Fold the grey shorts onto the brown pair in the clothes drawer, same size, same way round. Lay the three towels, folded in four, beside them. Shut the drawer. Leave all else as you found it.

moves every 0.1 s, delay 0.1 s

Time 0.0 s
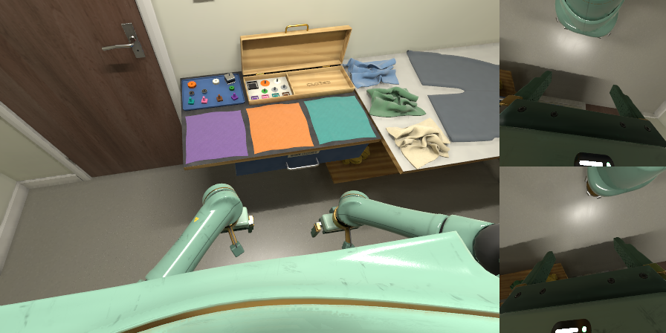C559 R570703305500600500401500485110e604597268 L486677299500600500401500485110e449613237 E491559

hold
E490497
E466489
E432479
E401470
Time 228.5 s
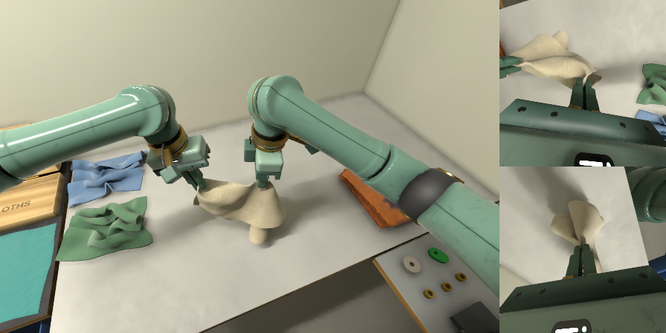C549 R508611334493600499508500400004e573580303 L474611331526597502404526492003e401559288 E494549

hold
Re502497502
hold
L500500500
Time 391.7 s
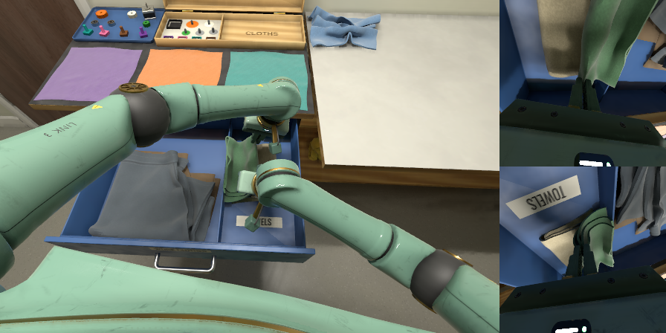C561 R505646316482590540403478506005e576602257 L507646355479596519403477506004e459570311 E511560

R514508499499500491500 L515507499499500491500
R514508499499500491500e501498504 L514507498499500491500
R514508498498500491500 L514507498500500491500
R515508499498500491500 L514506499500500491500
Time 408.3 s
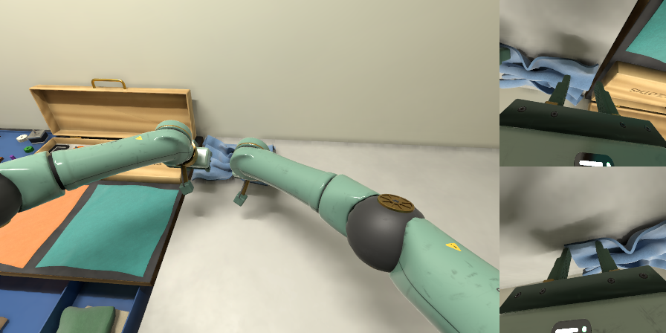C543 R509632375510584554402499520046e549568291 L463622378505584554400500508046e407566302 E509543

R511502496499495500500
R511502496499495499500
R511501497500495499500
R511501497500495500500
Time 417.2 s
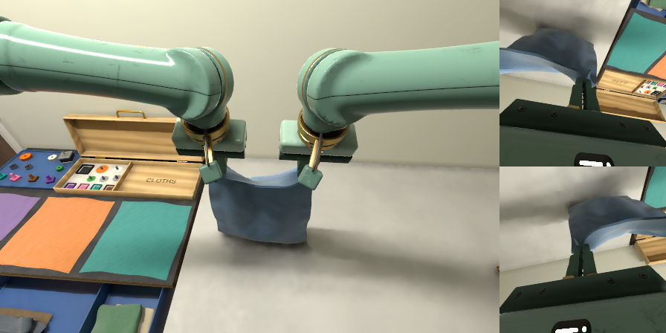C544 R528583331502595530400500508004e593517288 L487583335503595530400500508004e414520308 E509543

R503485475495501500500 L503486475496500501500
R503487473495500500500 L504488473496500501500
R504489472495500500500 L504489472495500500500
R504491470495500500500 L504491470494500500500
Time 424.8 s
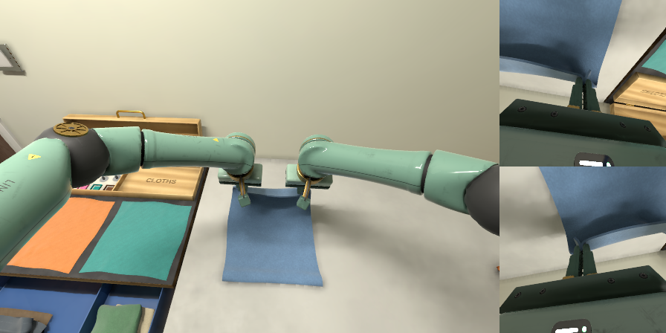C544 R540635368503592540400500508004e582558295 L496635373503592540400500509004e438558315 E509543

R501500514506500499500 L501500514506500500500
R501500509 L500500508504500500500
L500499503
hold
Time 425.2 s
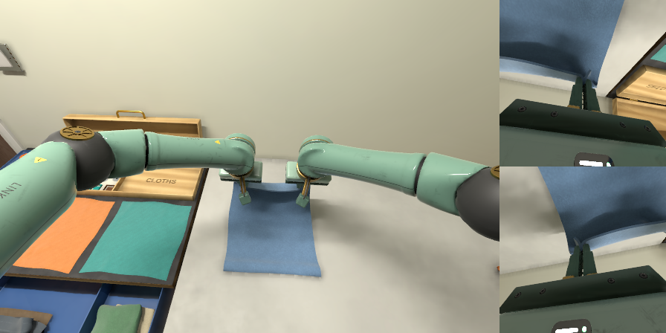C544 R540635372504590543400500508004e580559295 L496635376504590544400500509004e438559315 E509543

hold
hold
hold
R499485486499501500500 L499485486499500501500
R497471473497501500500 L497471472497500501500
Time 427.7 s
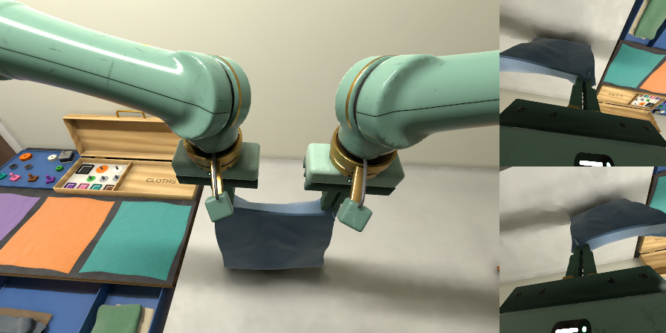C544 R534580309501598519400500509004e603512281 L491580313502598519400500509004e420512308 E509543

R498487477496500500500 L498487477496500501500
R498488479496500500500 L498488479496500501500
R498493486 L498493486
hold
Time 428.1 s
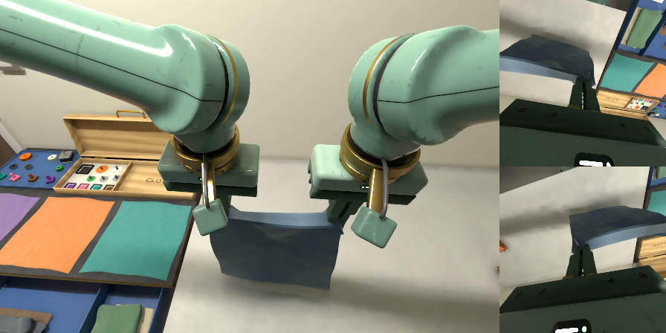C543 R533576301501599514400500509004e603507278 L490576305501599515400499509004e420507306 E509543

hold
hold
hold
hold
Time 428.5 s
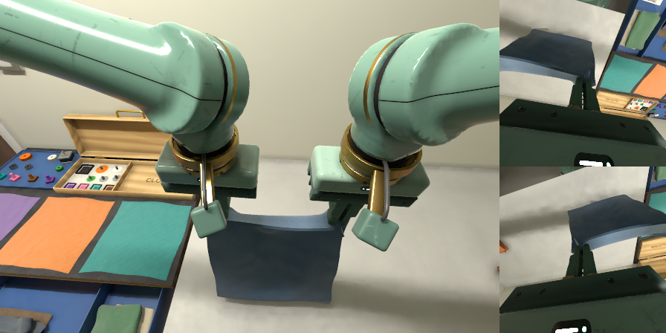C543 R533576301501599514400500509004e602507278 L490576304501599514400499509004e420507305 E509543

B498500500
B490499500
B477498500
B463498500
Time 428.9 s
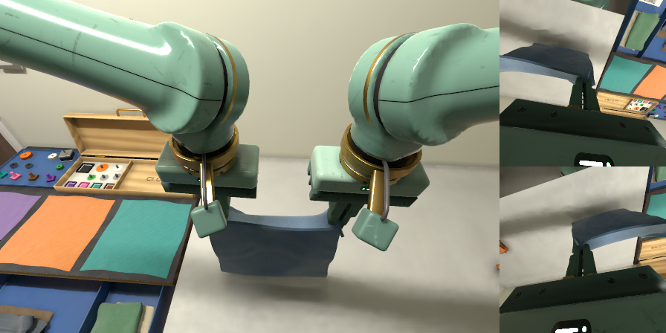C544 R533576300501599513400500509004e602507277 L490576304501599513400499509004e420507304 E509543

B452497500
B445496500
B442496500
B443497499
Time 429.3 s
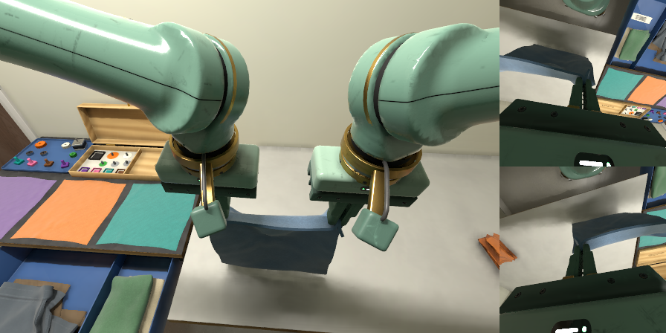C543 R533576301501599514400500509004e602507278 L490576305501599514400499509004e420507306 E509543

B448497499
R500499500 B458497500
B470498500
B485499500
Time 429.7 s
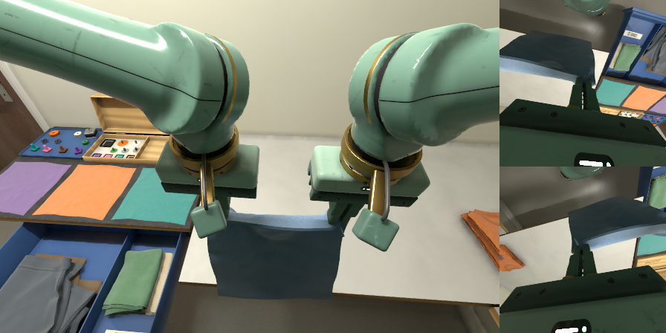C543 R533575301501599515400500509004e603507280 L490576305501599515400499509004e420507307 E509543

hold
hold
hold
hold
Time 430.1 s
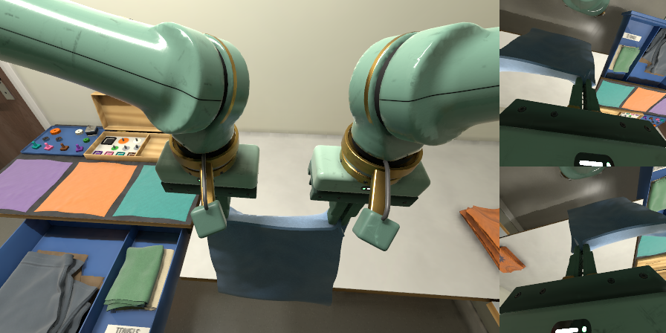C544 R533576301501599514400500509004e603507278 L490576304501599514400499509004e420507305 E509543

hold
hold
hold
hold
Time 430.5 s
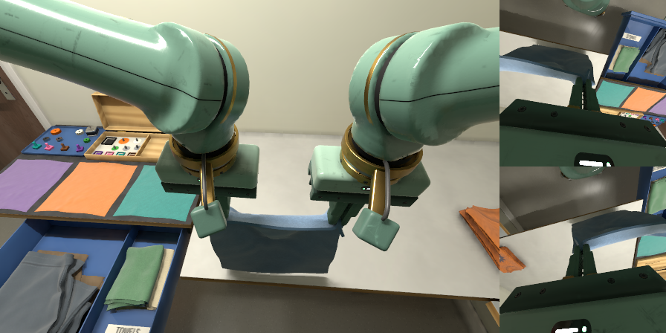C544 R533576301501599514400500509004e603507278 L490576304501599514400499509004e420507305 E509543

hold
hold
E498502
E491517
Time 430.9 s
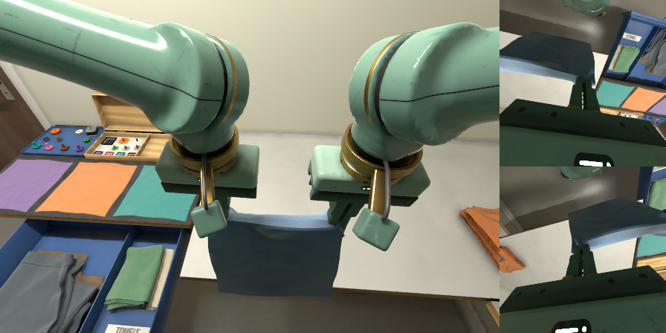C544 R533576301501599514400500509004e602507278 L490576305501599514400499508004e420507305 E509543

E481537
E476548
E480540
hold
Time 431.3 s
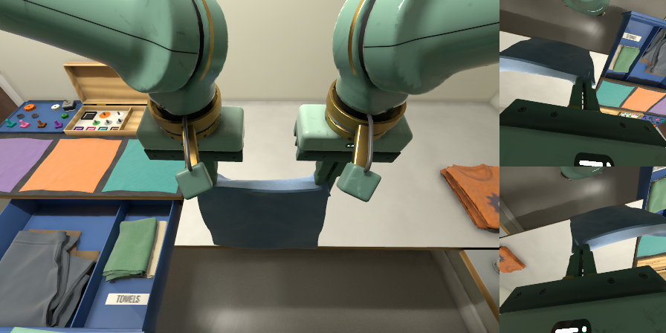C553 R527572305500599514400500501004e598504288 L484573305500599514400499500004e414504300 E504552

hold
hold
hold
hold
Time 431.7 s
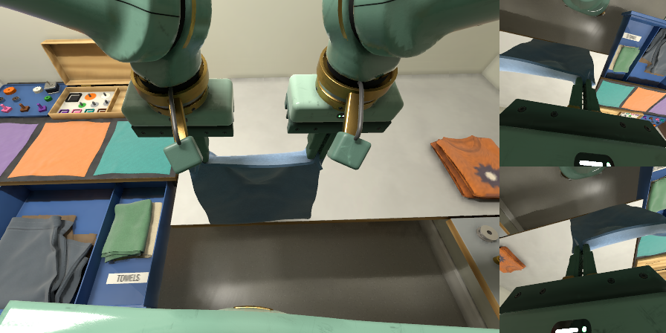C555 R526572306500599514400500499004e597503290 L483572305499599514400499499004e412503299 E503554

hold
hold
hold
hold
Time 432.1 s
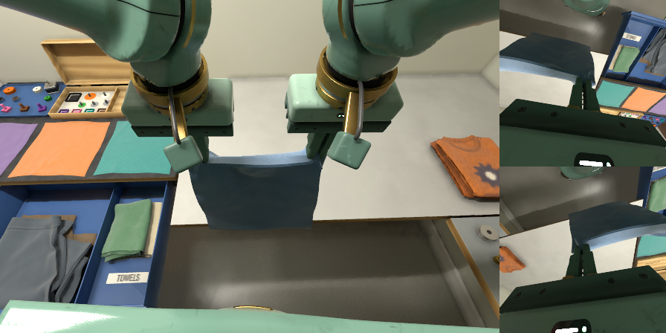C555 R526572306500599514400500499004e597503290 L483572305499599514400499499004e412503299 E503554

hold
hold
hold
hold
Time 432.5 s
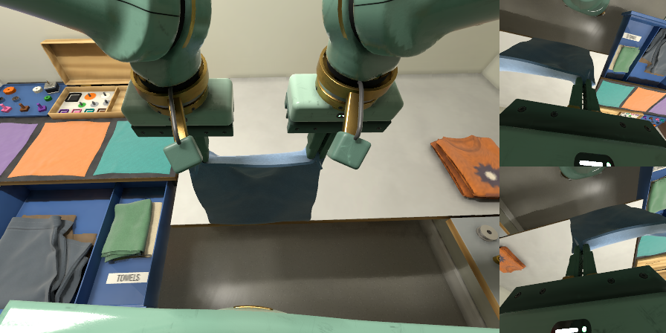C555 R526572306500599514400500499004e597503290 L483572305499599514400499499004e412503299 E503554

hold
hold
hold
R500517499 L500517498
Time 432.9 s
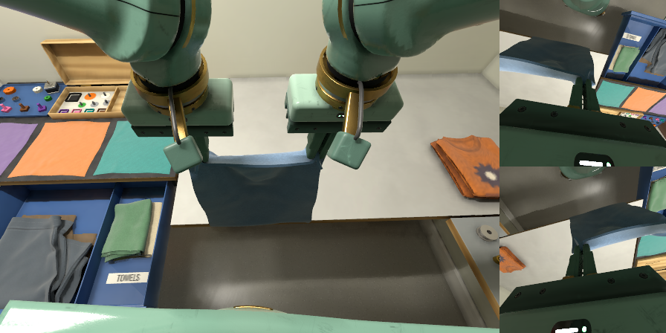C555 R526572306500599514400500499004e597503290 L483572305499599514400499499004e412503299 E503554

R499534498 L500534497
R499540499 L500539499
R500537500 L499536500
R500534500 L499533499
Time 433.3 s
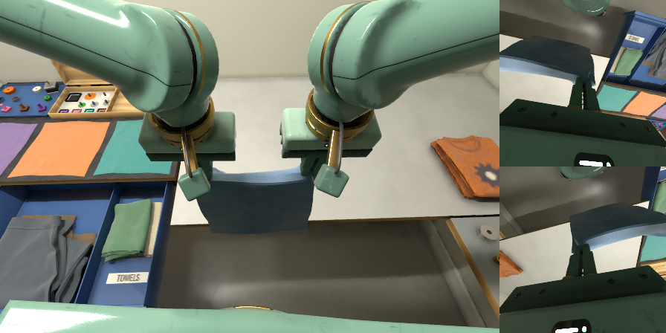C555 R526587305500599514400500499004e595512295 L483587305499599514400499498004e414512304 E503554

R500530501 L500530500500500499500
R500527503 L500527502
R500525505 L500524505e499523506
R500519510501499500500e499519505 L500519510501500500500
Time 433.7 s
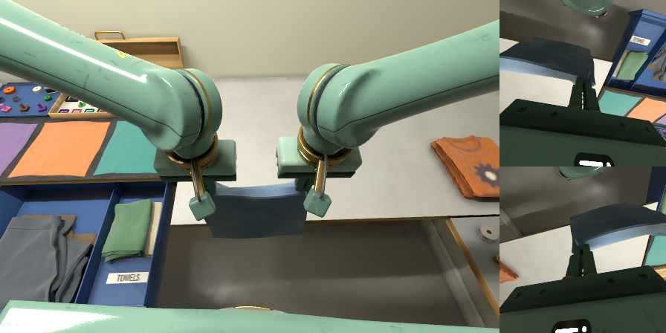C555 R526600307500599514400500499004e594521299 L483600306500599514400500498004e415522307 E503554

R500513515502500500500 L499514515503500500500
R500511518503500500500 L499511518503500500500
R499511520504500500500 L500510520503500500500
R500510521503500500500 L500511521503500500500
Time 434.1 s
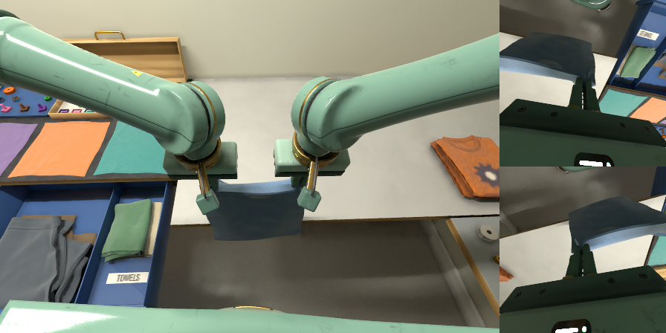C555 R525606315500598518400500498004e594527300 L482605314500599517400500498004e415528308 E503554

R500510522503500500500 L500511522503500500500
R500511523503500500500 L499511523503500500500
R500511523503500500500 L499511524504500500500
R500510525503500500500 L499511525
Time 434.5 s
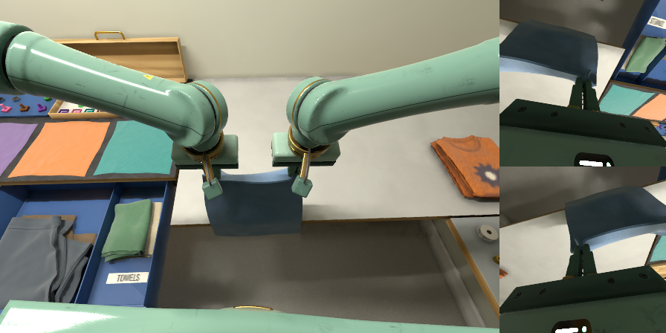C555 R525611325500598521400500498004e593532301 L482611324499598521400500498004e415532308 E503554

R500510526503500500500 L500510526503500500500
R500511527503500500500 L500510527504500500500
R499511529504500500500 L500511528
R499510530504500500500 L500511529503500500500
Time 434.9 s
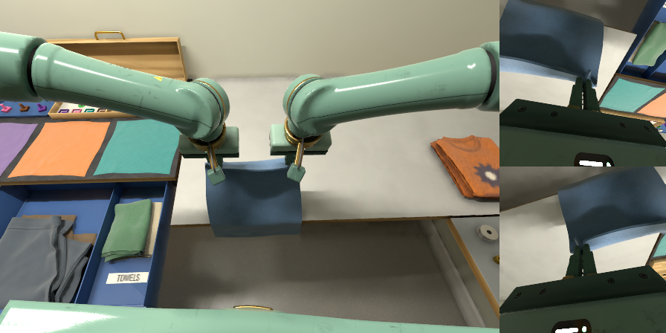C555 R525616339500597526400500498004e590537302 L482616338499597525400500498004e416537309 E503554

R500510530503500500500 L500510530504500500500
R500510531503500500500 L499510532504500500500
R499510533504500500500 L500511533503500500500
R499510534504500500500 L500510534503501500500
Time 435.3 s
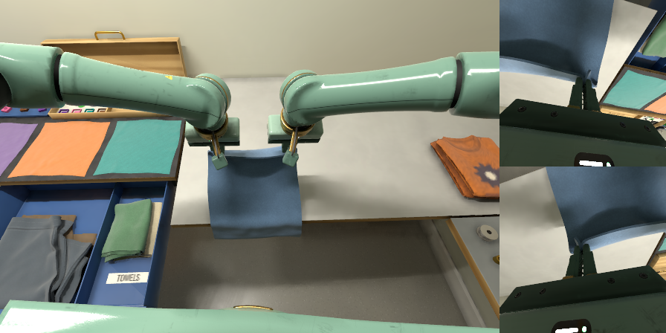C555 R525620351500596529400501498004e585542304 L482621350499596529400500498004e420542310 E503554

R500510535503500500500 L499510535504501500500
R500510536503500501500 L500510535504500499500
R499510537504500501500 L500511537504500500500
R499510539504500500500 L500511538503500500500
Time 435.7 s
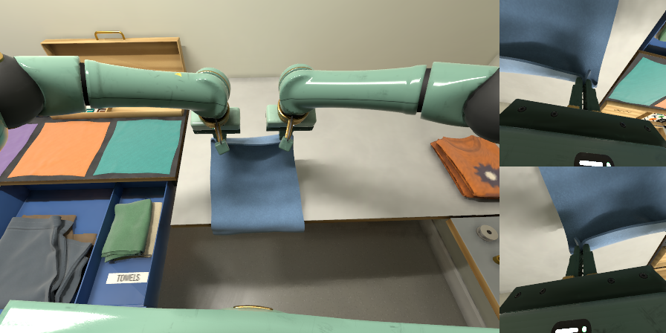C555 R525626366499595532400500499004e578549305 L482626366499594533400500499004e425548311 E503554

R499510540504500500500 L500510539503500500500
R499510541504500500500 L500510540504500500500
R499509538504500500500 L500509538504500500500
R499505524 L500505524
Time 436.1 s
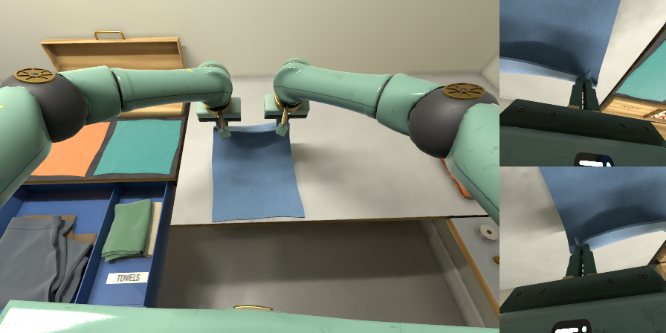C555 R524631383499593536400500498004e561557305 L481631383499593536400500498004e437555311 E503554

L500501509
R500498501
hold
hold
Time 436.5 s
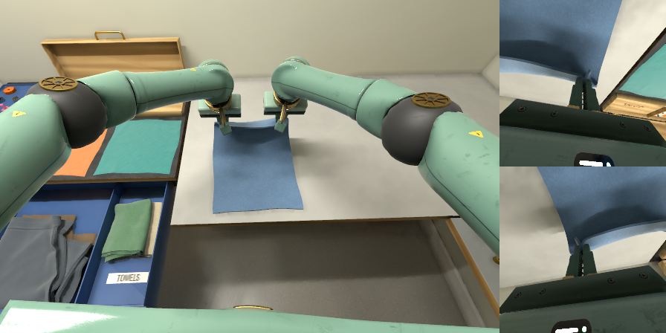C555 R524631386499593538400500498004e558558305 L481631385499593537400500498004e439556311 E503554

hold
hold
hold
R499499500
hold
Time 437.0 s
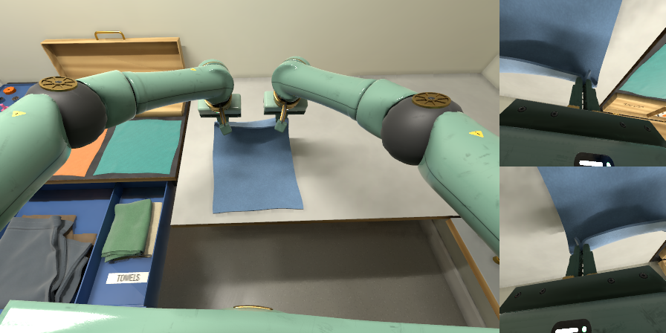C555 R524631386499593537400500498004e558558305 L481631385499593537400500498004e439556311 E503554

R500500500
L500499499
hold
hold
R501498485 L501499485
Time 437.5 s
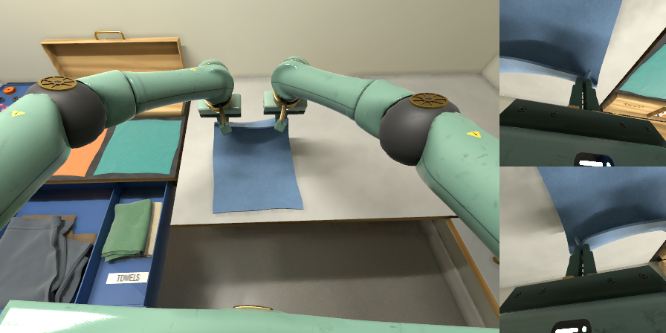C555 R524631386499593537400500498004e557558305 L481631385499593537400500498004e439556311 E503554

R503498471e542487503 L502498471e476488501
R505499464499499500500e540486502 L503498465499500500500
R504500465498499500500 L504499466498499500500
R503502467498500500500 L503502467498499500500
